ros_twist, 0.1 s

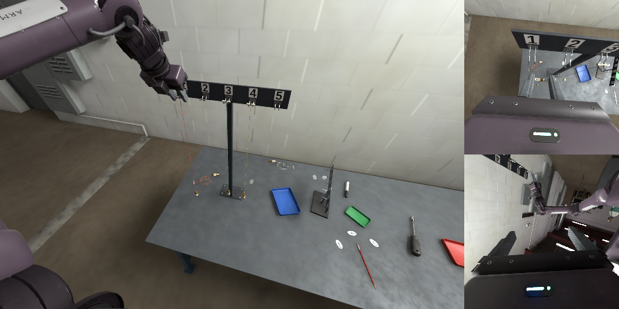R 253 -145 862, 44 90 -7, -86 40 -30, 110. L 619 334 644, 54 0 -84, 0 -100 0, 29. Base. Head 15 42. Camera 135 22 890, 71 20 -67, 26 -96 0

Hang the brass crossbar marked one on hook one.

right_twist: {linear: {x: 0.000, y: 0.000, z: 0.000}, angular: {x: 0.00, y: 0.00, z: 0.00}}
right_gripper: {position: 0.110}
left_twist: {linear: {x: 0.046, y: 0.060, z: 0.000}, angular: {x: 0.00, y: 0.00, z: 0.00}}
left_gripper: {position: 0.020}
cmd_vel: {linear: {x: 0.000, y: 0.000}, angular: {z: 0.00}}
head: {pan: 0.00, tilt: 0.00}
